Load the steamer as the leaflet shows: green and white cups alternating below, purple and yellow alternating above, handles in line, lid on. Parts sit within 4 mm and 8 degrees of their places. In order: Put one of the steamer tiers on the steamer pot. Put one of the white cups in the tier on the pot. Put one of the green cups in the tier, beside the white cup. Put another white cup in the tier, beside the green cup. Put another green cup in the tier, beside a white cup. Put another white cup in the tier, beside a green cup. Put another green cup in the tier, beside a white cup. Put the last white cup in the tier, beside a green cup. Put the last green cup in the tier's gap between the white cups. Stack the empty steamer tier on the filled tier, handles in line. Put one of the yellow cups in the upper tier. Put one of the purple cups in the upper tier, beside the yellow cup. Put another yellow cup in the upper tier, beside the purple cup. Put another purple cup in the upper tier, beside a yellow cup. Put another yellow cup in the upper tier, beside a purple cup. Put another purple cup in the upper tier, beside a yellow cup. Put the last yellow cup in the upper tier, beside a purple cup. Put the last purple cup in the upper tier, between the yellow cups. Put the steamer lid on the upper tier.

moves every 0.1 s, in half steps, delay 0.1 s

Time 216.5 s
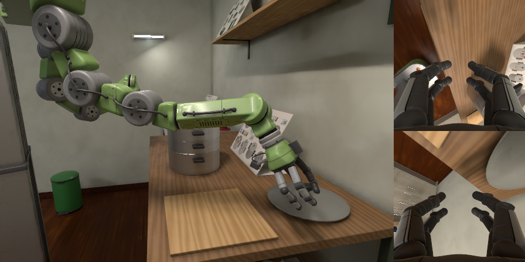C512 R576566385550582471550500587050t518467646i518533647m482533647r482467647e469512410 L425550573540592502592460505030t518523647i518477646m482477647r482523646e363527510

B485453573
B486457568
B488462560
B490468551
B491475540
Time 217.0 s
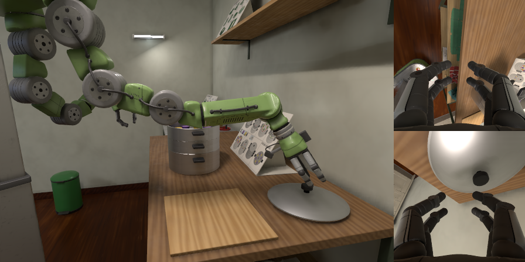C512 R593566416555582484527500596050t518467646i518533647m482533647r482467647e483512414 L401550561538592512588460527030t518523647i518477646m482477647r482523646e356527487

B493482528
B496489517
hold
hold
hold
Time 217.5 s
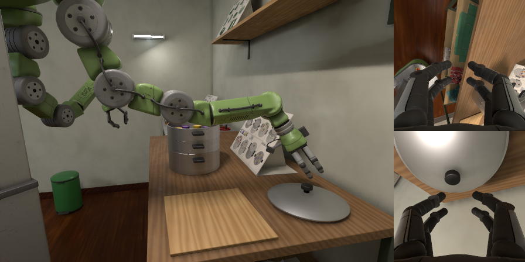C512 R597566426556582488520500598050t518467646i518533647m482533647r482467647e486512416 L394550557537592515585460534030t518523647i518477646m482477647r482523646e355527481

hold
hold
hold
hold
hold
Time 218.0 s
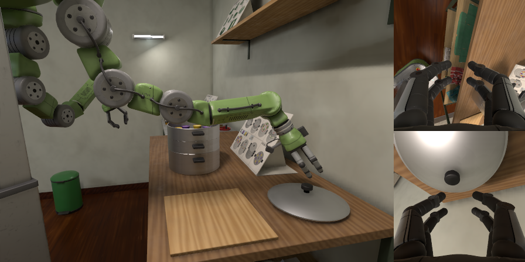C512 R596566426556582488520500598050t518467646i518533647m482533647r482467647e486512416 L394550557537592514585460534030t518523647i518477646m482477647r482523646e355527481

hold
R495518489
R494538476500502500500
R493550479
R499546490
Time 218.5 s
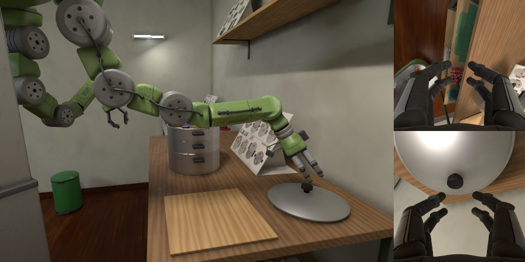C512 R596571424556582488520500598050t518467646i518533647m482533647r482467647e486513415 L394550557537592514585460534030t518523647i518477646m482477647r482523646e355527481

R499534496
R499518499
R497506500
hold
hold
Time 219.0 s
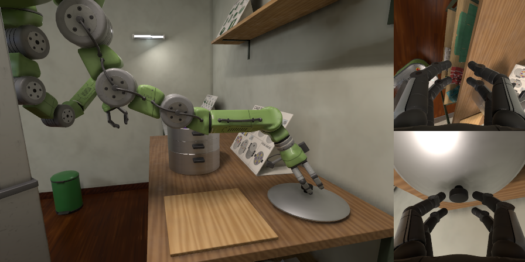C512 R596579423556582488521500598050t518467646i518533647m482533647r482467647e486515414 L395550557537592514585460534030t518523647i518477646m482477647r482523646e355527481

hold
hold
R497498500t500503500i500497500m500497500r500503500
Rt500508500i500492500m500491500r500509500
Rt500512500i500488500m500488500r500512500
Rt500512500i500488500m500487500r500513500
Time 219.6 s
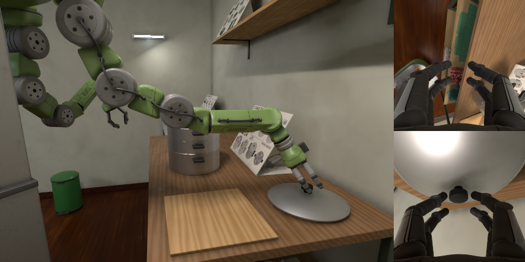C512 R596579423556582488521500598036t518474647i518526647m482526647r482474647e486515414 L394550557537592514585460534030t518523647i518477646m482477647r482523646e355527481

Rt500503499i500496499m500495498r500505498
Rt500509496i500485494m500486494r500514494
Rt500519492i500471487m500476488r500524488
Rt500524489i500465483m500472485r500528485
R497494500i500467484m500481490r500519490
